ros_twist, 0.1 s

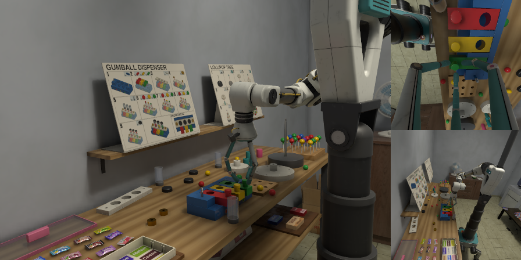R 356 -36 888, 8 -9 -99, 94 -34 10, 34, tips 0 -24 200, 20 12 200, -20 12 200. Base. Camera -308 808 1235, 72 -68 -16, -69 -72 -4

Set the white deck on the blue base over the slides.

twist: {linear: {x: 0.174, y: 0.104, z: 0.028}, angular: {x: 0.28, y: -0.42, z: -0.17}}
gripper: {position: 0.050}
thumb: {thumb_x: 0.000, thumb_y: -0.057, thumb_z: 0.001}
index: {index_x: 0.052, index_y: 0.026, index_z: 0.000}
middle: {middle_x: -0.052, middle_y: 0.026, middle_z: 0.000}
cmd_vel: {linear: {x: 0.000, y: 0.000}, angular: {z: 0.00}}
